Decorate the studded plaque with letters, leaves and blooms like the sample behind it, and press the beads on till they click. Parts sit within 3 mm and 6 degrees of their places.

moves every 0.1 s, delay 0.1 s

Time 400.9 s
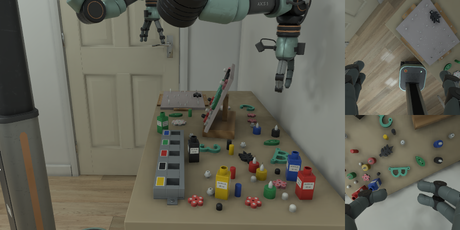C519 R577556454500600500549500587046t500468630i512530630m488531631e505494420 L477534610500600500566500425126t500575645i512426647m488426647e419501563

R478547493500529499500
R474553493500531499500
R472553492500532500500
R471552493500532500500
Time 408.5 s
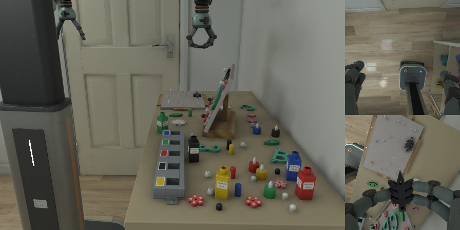C519 R531541587500600500590500543032t500474629i512523630m488523630e529472506 L364534652500600500599500488126t500575645i512426647m488426647e354501578

hold
hold
hold
hold
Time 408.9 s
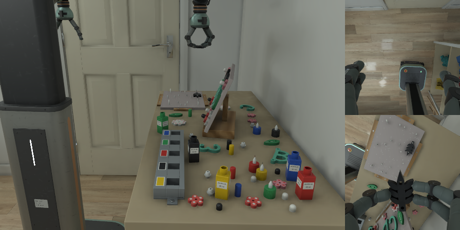C519 R530541588500600500590500544032t500474629i512523630m488523630e529472509 L363534652500600500599500490126t500575645i512426647m488426647e352501577

hold
hold
hold
hold
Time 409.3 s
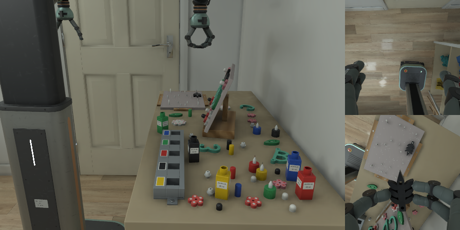C519 R530541589500600500590500544032t500474629i512523630m488523630e529472509 L363534652500600500599500489126t500575645i512426647m488426647e352501578

hold
R499503498500502500500
R499510498500505500500
R498521497500508500500
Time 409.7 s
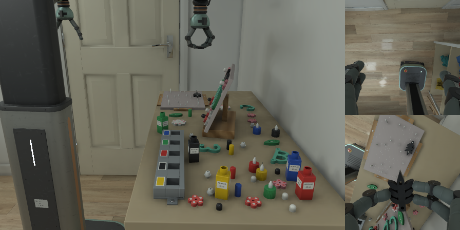C519 R530542588500600500591500542032t500474629i512523630m488523630e528473509 L363534652500600500599500489126t500575645i512426647m488426647e352501578

R499531496500509500500
R499545496500512500500
R499553496500514499500
R499558496500516499500
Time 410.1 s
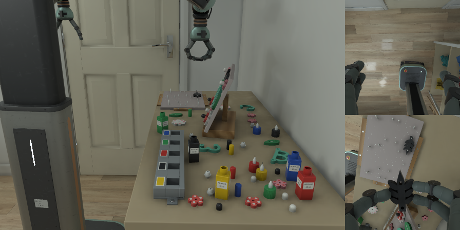C519 R530558587499600500596501528032t500474629i512523630m488523630e522485509 L363534652500600500599500489126t500575645i512426647m488426647e352501578

R499559496501517499500
R499561497501517499500
R499558497500516499500
R499547498500511500500
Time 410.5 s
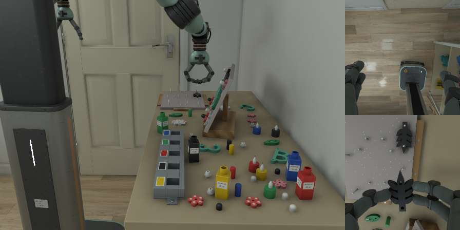C519 R530583586500600500600500504032t500474629i512523630m488523630e508501512 L363534652500600500599500489126t500575645i512426647m488426647e352501578

R499538498500506500500
R500524499501502499500
R499514499
R499505499
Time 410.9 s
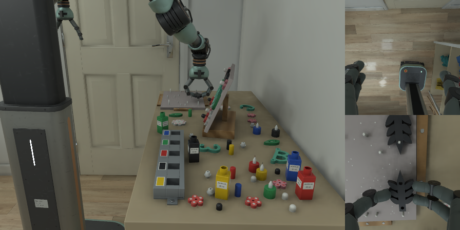C519 R530597586500600500600500496032t500474629i512523630m488523630e501506519 L363534652500600500599500489126t500575645i512426647m488426647e352501578

hold
hold
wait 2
R500498499
R501498499
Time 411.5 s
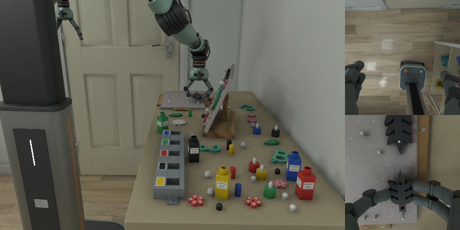C519 R530598586500600500600500496032t500474629i512523630m488523630e500507520 L363534652500600500599500489126t500575645i512426647m488426647e352501578

hold
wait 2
R498500499
R498502499500501501500
R498503499
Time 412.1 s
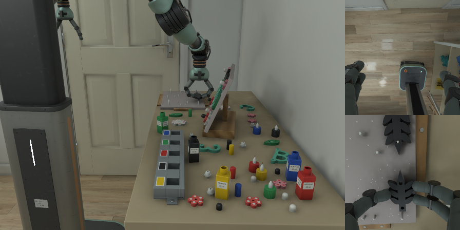C519 R531598586500600500600500496032t500474629i512523630m488523630e500507520 L363534652500600500599500489126t500575645i512426647m488426647e352501578

R499503500500500500500
R499503500
R499502499
hold
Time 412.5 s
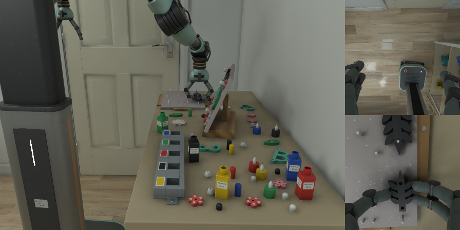C519 R531600586499600500600501496032t500474629i512523630m488523630e499507521 L363534652500600500599500489126t500575645i512426647m488426647e352501578

hold
hold
R499501499
R499504499
